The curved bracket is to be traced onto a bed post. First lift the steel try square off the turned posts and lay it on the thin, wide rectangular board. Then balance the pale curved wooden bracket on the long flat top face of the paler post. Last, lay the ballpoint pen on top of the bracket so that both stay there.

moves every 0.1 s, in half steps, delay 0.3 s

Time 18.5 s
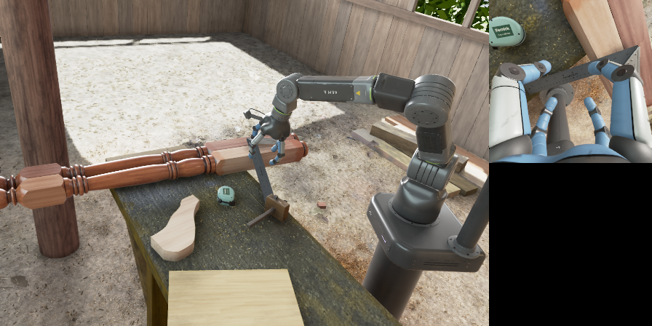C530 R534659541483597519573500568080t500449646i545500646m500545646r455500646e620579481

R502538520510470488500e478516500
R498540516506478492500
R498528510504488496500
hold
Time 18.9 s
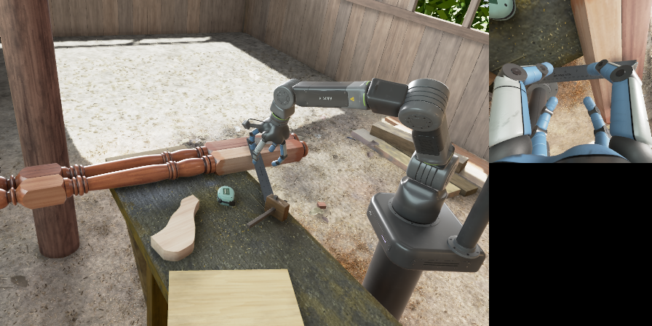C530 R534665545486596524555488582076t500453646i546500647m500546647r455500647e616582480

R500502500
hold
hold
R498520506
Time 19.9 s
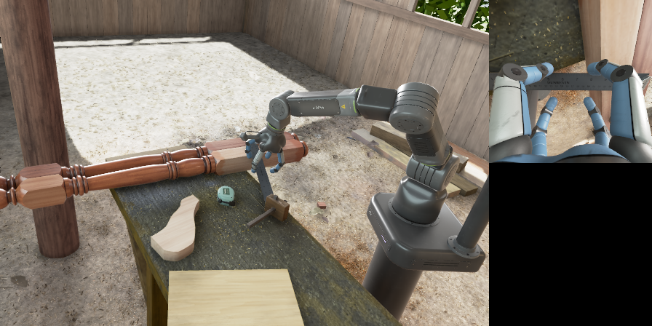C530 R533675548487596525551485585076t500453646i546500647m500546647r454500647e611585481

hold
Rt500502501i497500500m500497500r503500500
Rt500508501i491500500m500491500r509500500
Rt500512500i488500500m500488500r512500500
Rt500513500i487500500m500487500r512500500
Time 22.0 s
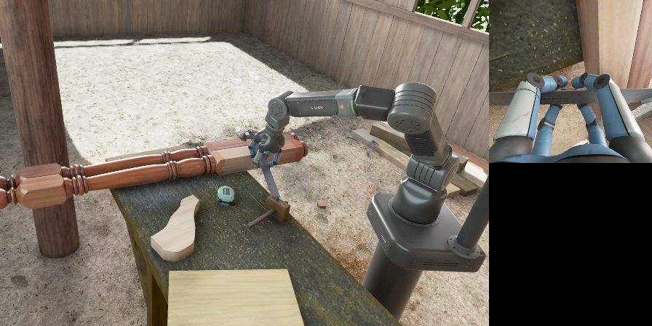C530 R533673549486596525551485585015t500483645i515499644m499514643r485500644e611585481

R500510502t500499499i501500499m500501499r499500499
R500512502t500498499i503500500m500503500r498500499
R500512502t500493500i509500501m500508501r492499500
R500512502t500483502i520501503m500517503r481499503
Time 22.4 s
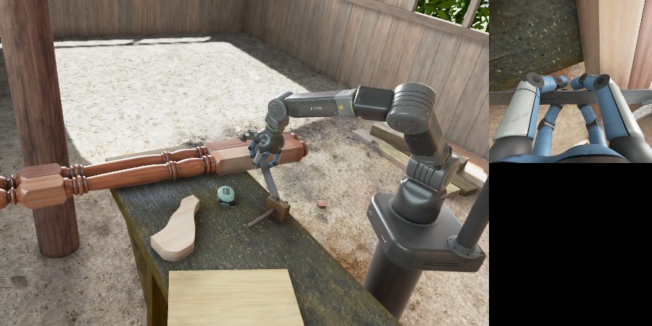C530 R533675549486596525551485585014t500483643i513499642m499513642r486501643e611585481

R498510502t500474503i530501504m501523504r471499504
R498508502t500477502i536501502m501525503r465499502
R498506502t500487501i529501501m501523502r481500501
Rt500496501i514501501r494500501
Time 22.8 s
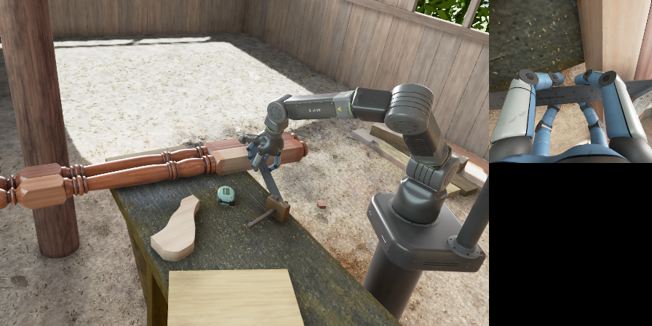C530 R533677549487596525551485585045t500467645i530499644m499527644r470500645e610586481

Ri500500501m500506501r503500501
Ri498500501m500499500
Ri496500501
Ri496500501m500498500
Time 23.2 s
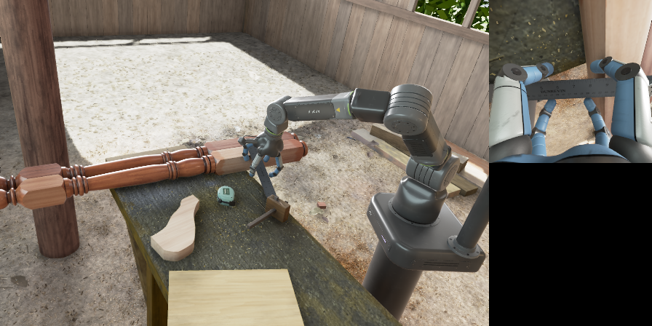C530 R533678549486596525551485585079t500454647i551500646m500549646r452500646e609586481

Ri497500500
hold
hold
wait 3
R506478492500502500500
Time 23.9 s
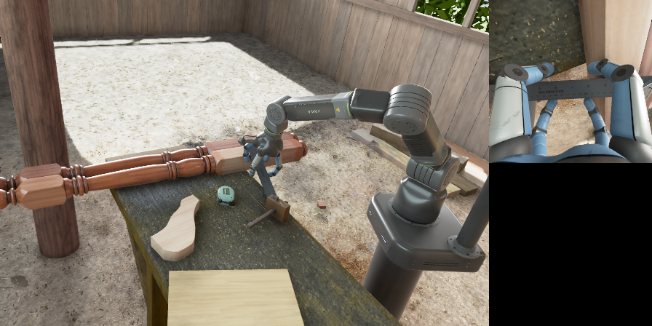C530 R533678550486596525551485585076t500454647i546500646m500546646r454500647e609586482

R510460484500504500500
R510458480498516504500
R506474484496530508500
R504486488494540510500
R504492488494544510500
R504496488494544510500
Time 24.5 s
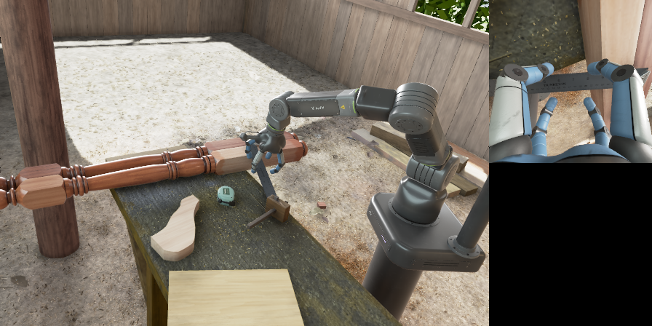C530 R534672547487596525556487582076t500454647i546500646m500546646r454500647e613584479

R504498488494542512500
R504500488494542512500
R504502488494542510500
R502504486494544510500
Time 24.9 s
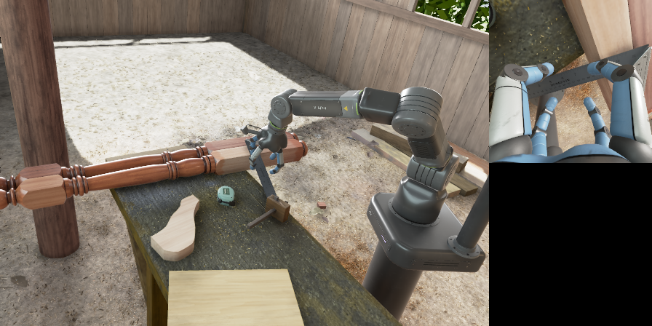C530 R535670545487596525577494564076t500454647i546500646m500546646r454500647e613586475

R504502486496540510500
R502502488496528508500
R502500494
hold
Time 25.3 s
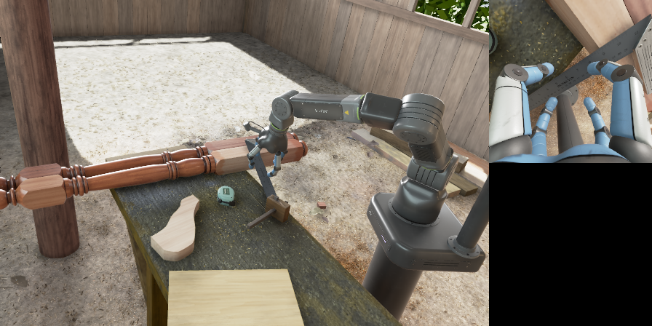C530 R536671543487596525591502541076t500454647i546500646m500546646r454500647e614589472

hold
Rt500498501i503500501m500502501r497500501
Rt500488503i516500502m500511503r484500501
Rt500477503i544500497m500525503r455500496
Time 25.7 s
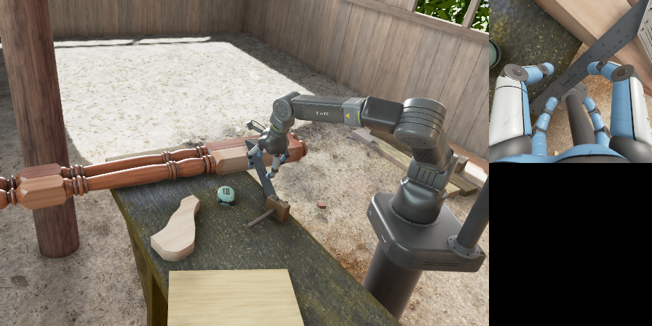C530 R536671542487596524594505533076t500454647i546500646m500546647r454500647e614590471

Rt500466500i551500491m500534500r449500491
Rt500474498i550500482m500529497r450500482
Rt500484497i525500488r473500487
Rt500491497i514500491r486500491
Ri508500493m500503499r493500495
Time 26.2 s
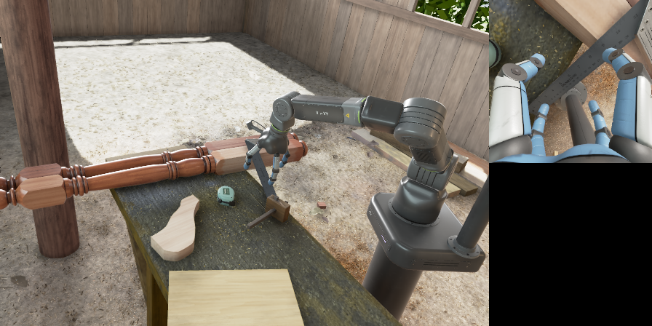C530 R536671542487596524594505533133t500425650i590500644m500574650r409500644e614590471

Rt500498499r495500496
R500502500t500511500m500495500
R500506502t500514500m500488500
R500508502t500512500i501500500m500488500
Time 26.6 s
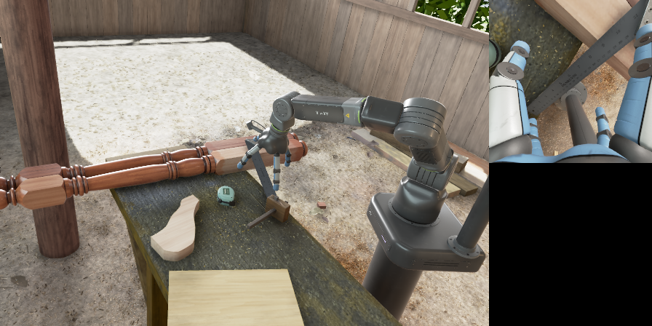C530 R536671542487596524594505533150t500413646i612500631m500585647r387500631e614590471

R498508502t500508500m500489500
R498508502t500506500m500489500
R498508502t500505500m500489500
R500508502t500505500m500489500
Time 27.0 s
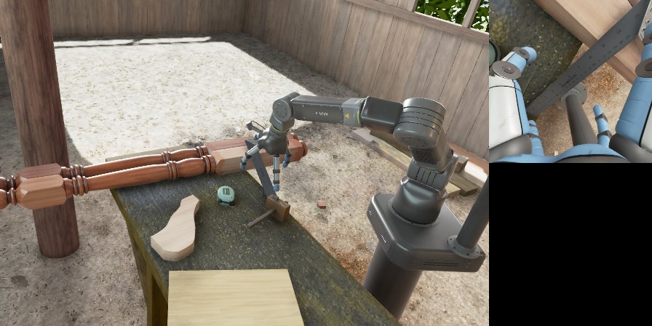C530 R536672542487596524594505533131t500427647i615500628m500574647r386500630e614590471

R500508502t500506500m500489500
R500508502t500507500m500489500
R498508502t500508500m500489500
R498508502t500508500m500488500
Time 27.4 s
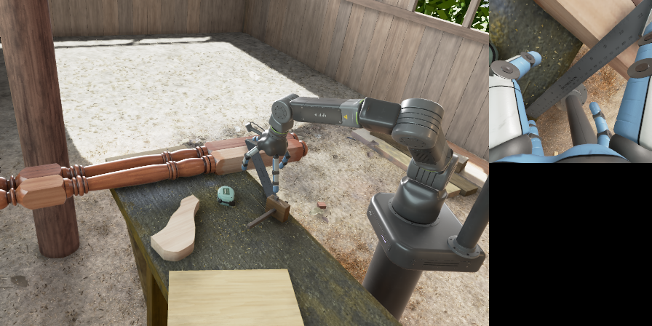C530 R536673542487596524594505533111t500434647i615500629m500561647r386500630e613590471

R498506502t500508500m500488500
R500506502t500508500m500488500
R500506502t500508500m500487500
R500508502t500511500m500493500
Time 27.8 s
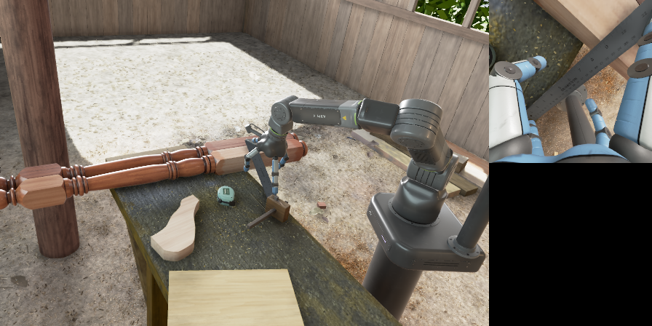C530 R535675543487596524594505533089t500443647i615500629m500548647r386500630e612591471

R498506502t500512500m500494500
R500506502t500512500m500496500
R500504502t500506499m500498499
R500506500t500506498i499500501m500488496r501500500
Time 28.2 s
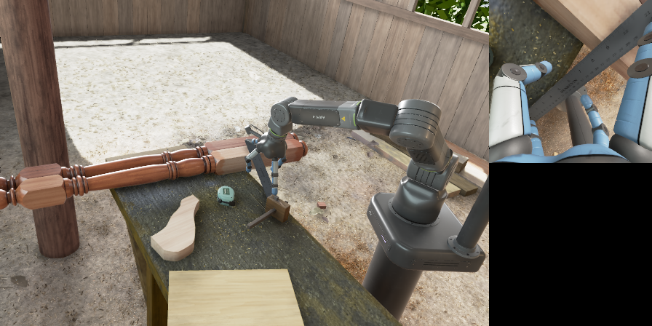C530 R535676543487596524594505533065t500455647i615500629m500536647r386500630e612591472

R498506500t500503500i500501500m500499500r499500499
Rt500504501i500500499
R500504502t500503501
R500504502t500507498i499500501m500491497r499500499
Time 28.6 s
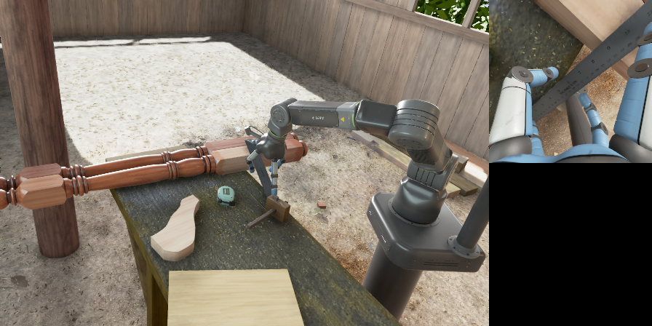C530 R535677543487596524594505533048t500465646i614500630m500529645r388500631e611591472

R500504502t500501500i504500497m500501500r497500498
R498504500i504500496
Ri503500497r498500498
R500504500
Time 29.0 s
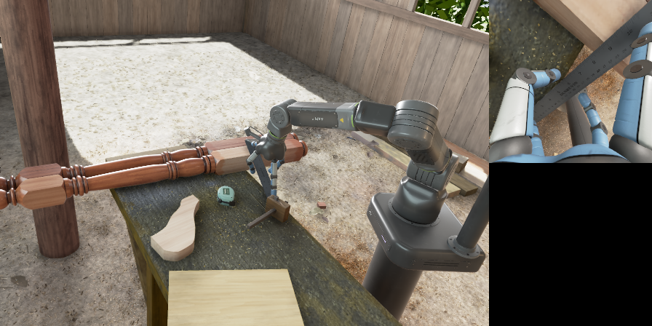C530 R535678543487596524594505533042t500470646i611500632m500528645r388500631e611592472

R500502502500500502500i503500497
hold
R500502500
hold
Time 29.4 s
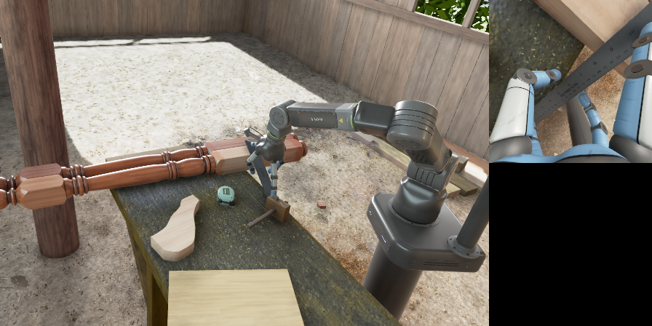C530 R535678543487596524594505533047t500468647i612500631m500532646r385500629e611592472

hold
hold
Rt500503500i502500498m500497500
Rt500505500m500495500
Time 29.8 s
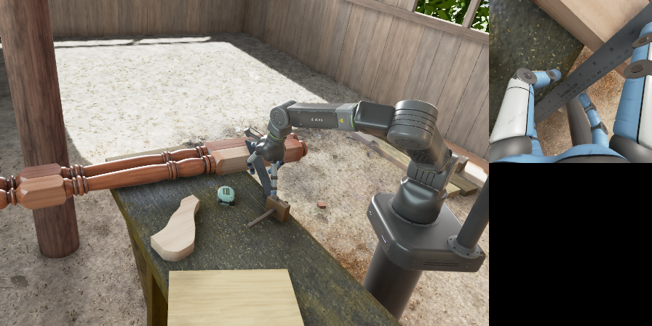C530 R535679543486596524594505533048t500468647i612500631m500532647r385500629e611592472

Rt500505500
Rt500505500m500495500
Rt500505500m500495500
Rt500505500m500495500
Rt500500499m500495500
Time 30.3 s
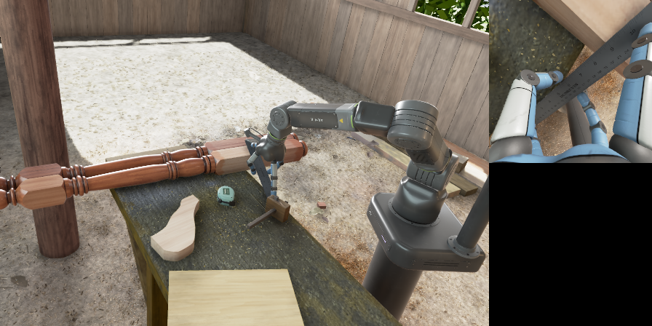C530 R535679543486596524594505533038t500474647i612500632m500527647r385500629e611592472

Rt500505498m500492497r501500501
Rt500514493i500500499m500480490r505500504
Rt500523488i497500503m500470482r506500505
Rt500523487i494500504m500470481r506500505
Ri493500505m500471483r506500505
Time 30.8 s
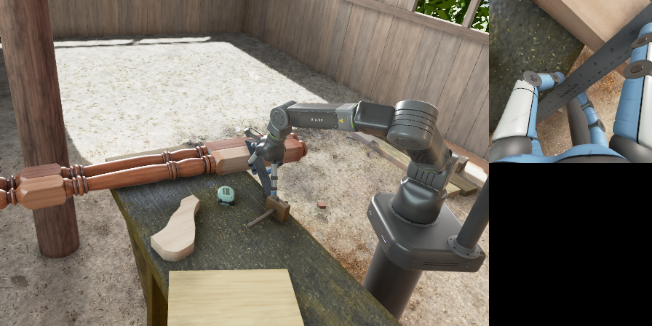C530 R535679543486596524594505533032t500476647i611500632m500524647r386500629e611592472

Rt500520489i493500505
hold
hold
R500488502
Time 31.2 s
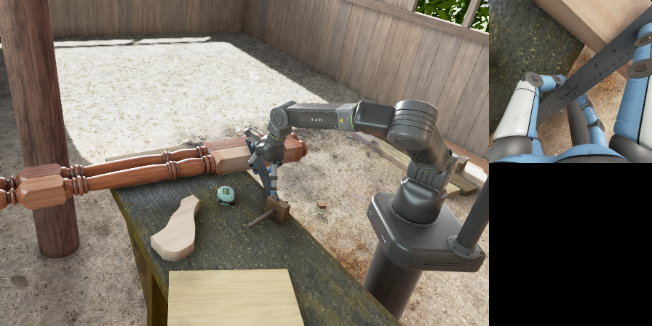C530 R535679544486596524594505533024t500480645i610500633m500520645r387500630e611592472

R500478504
R498468504
R498466504
R498474502
hold
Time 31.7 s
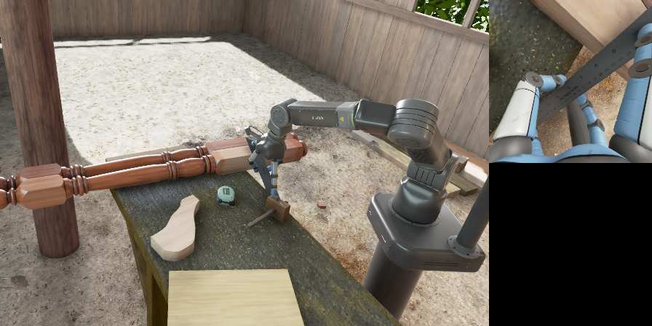C530 R535676544486596524594505533023t500481645i610500633m500520645r387500630e611591472

hold
hold
R500470502500504500500
R498440500498508502500
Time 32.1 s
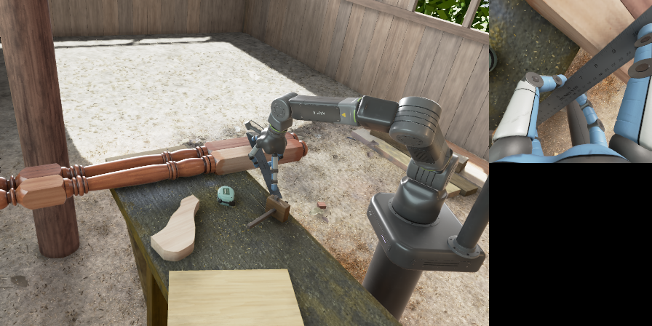C530 R535672544486596524594506533023t500481645i610500633m500520645r387500630e612590473

R490414484494516506500
R481414460490522510500
R473430430488528512500e518502478
R467452407486532512500
R466476393484536510500
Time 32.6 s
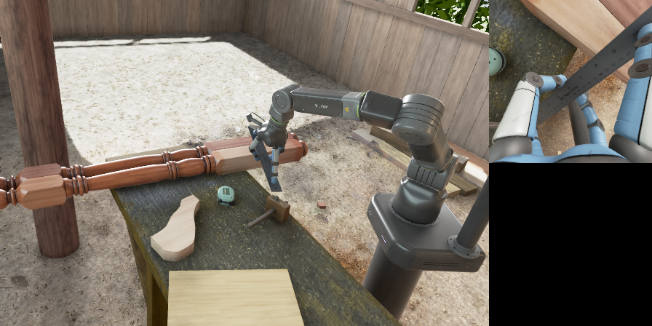C530 R534662543485596523596508527023t500481645i610500633m499520645r387500630e615587473

R464490391484538508500
R464498391484540506500
R466502393484542504500
R468502397484542504500
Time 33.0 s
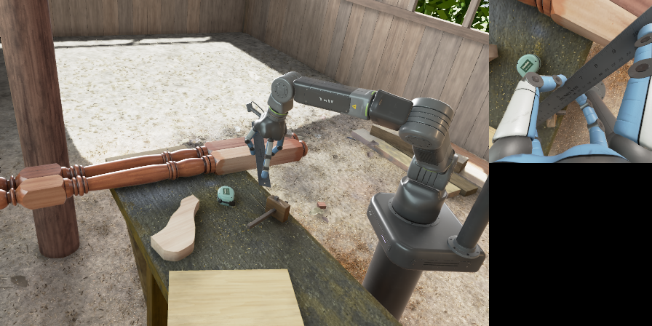C530 R528654526483597517598517505023t500481645i610500633m499520645r387500630e617590467

R470500399484542504500
R472502404486542504500m502471482
R474502404484542502500
R478504404484542502500
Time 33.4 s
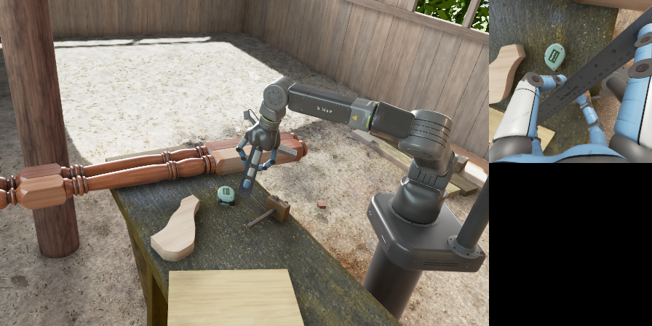C530 R522654506484598512596519477023t500481645i610501633m500520645r387500630e616596463

R480504404484542500500
R484508404486544500500
R486510404486544500500
R490510402486542500500
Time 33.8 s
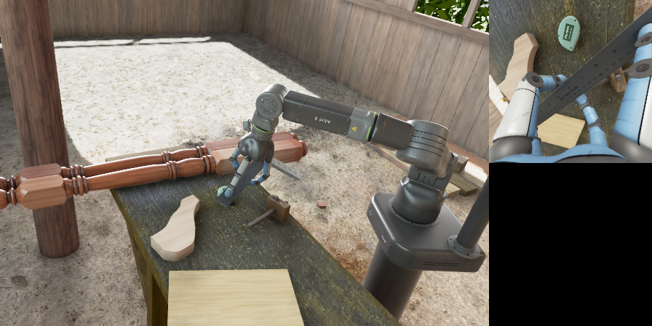C530 R517654488485599507585517451023t500481645i611500632m500520645r387500631e614600460

R492510400484542498500
R494512398486542498500
R496514396486544496500
R498518390488542494500
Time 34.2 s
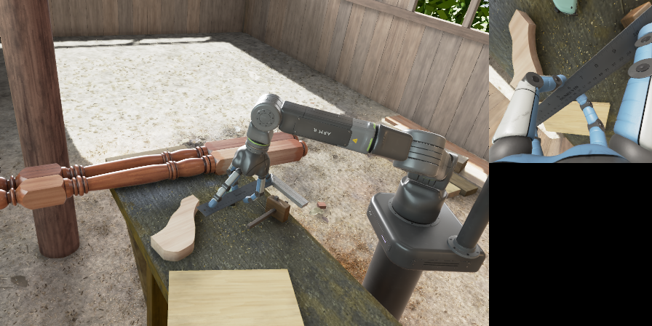C530 R515656470486599502569511428023t500481645i611500632m500520645r387500631e613604458

R498522390488542492500
R496532388490540490500
R496542394492538490500
R495560408494534490500
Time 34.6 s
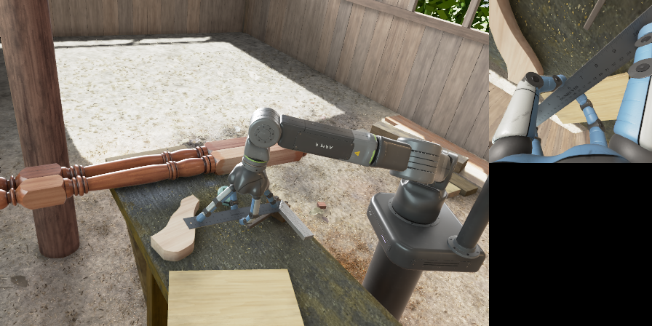C530 R514659451489599498547503412023t500481645i611500632m500520645r387500631e611610457

R495572426494530490500
R495576448494524492500
R495570466496518494500
R496558480498510498500
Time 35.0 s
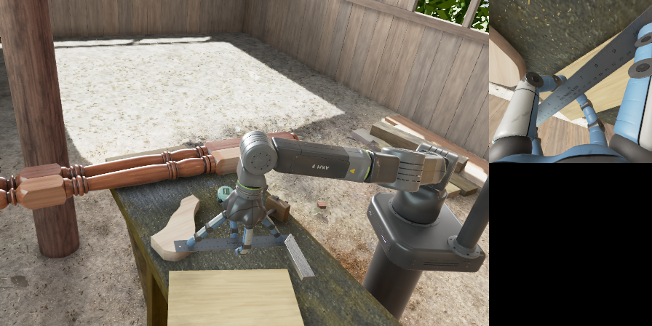C530 R513668432494600496525497403023t500481645i611500632m500520645r387500631e603619460

R498546490
R500526496498502500500
hold
hold
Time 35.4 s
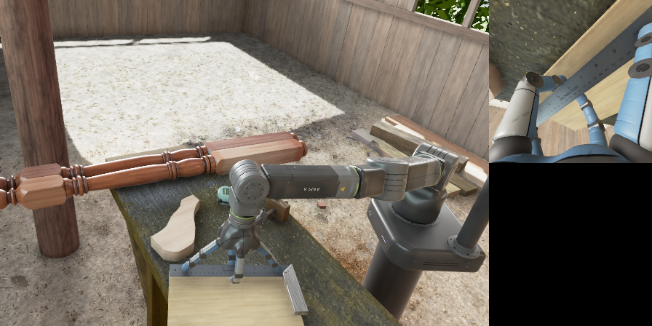C530 R512680426497600494515495401023t500481645i611500632m500520645r387500631e600625460

hold
R500500500t500515493i496500503m500477488r504500504
Rt500505498i498500501m500492497r502500501
Rt500499500i499500500m500501500r501500500
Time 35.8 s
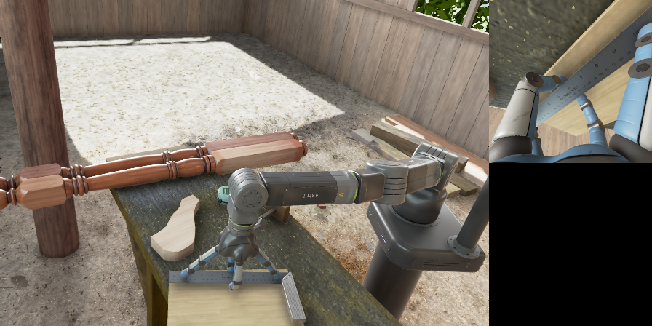C530 R513683425497600494514494401023t500481645i611500632m500520645r387500631e601626460

Ri500500501r500500499
Rt500498500m500501499r501500501
Rt500498500m500500499
Rt500494500i501500500m500504499r502500502
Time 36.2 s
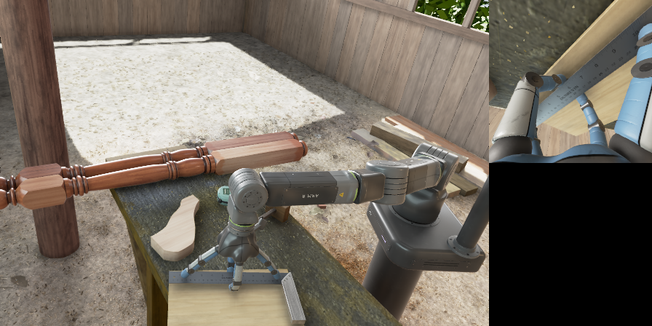C530 R513683425497600494514494401029t500479645i610500632m500523646r387500630e601626460

Rt500487501i502500498m500510500r501500501
Rt500486501i503500498m500511500r498499499
Rt500487501i503500497m500508501
Rt500491501m500503501
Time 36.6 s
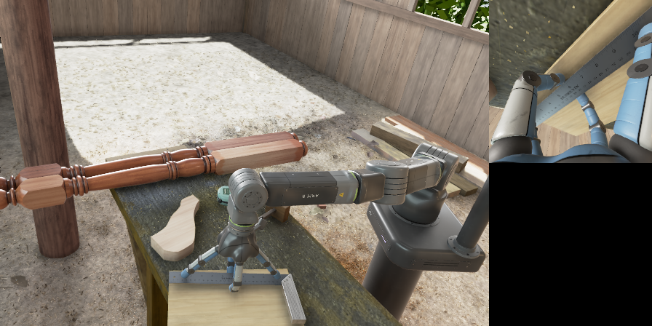C530 R513683425497600494514494401038t500473645i612500632m500528646r388500631e601626460

hold
Rm500499500
Rt500498501
hold
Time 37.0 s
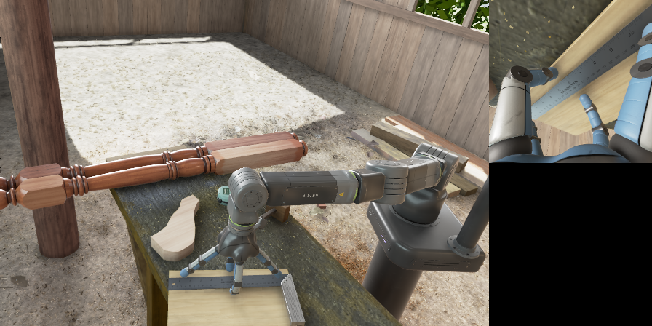C530 R513683425497600494514494401057t500462646i615500629m500535647r385500629e600626460

Rt500499501
Rt500500501
Rt500501501
Rt500501501
Rt500501501
Rt500501500
Rt500502500
hold
Rt500502500
Rt500502500
Rt500502500
R500498498t500499500m500503500
R496474502498496500500t500492499m500508500
R492444508498494502500t500485499m500514500
R486418520496484508500t500482499m500517500
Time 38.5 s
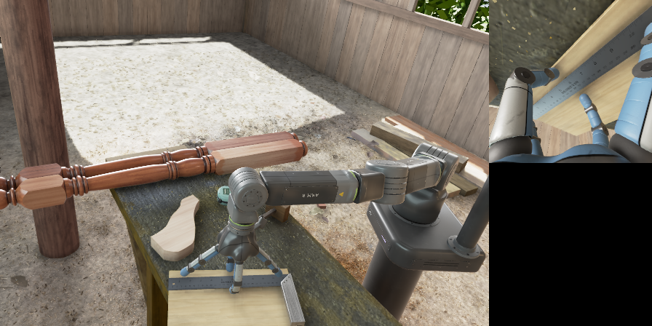C530 R512682426497600494514495401054t500465647i615500629m500535647r385500629e600626460

R482408524496474516500t500485500m500516500
R477414534494468522500
R473426538496466526500
R469444546498466526500t500499500
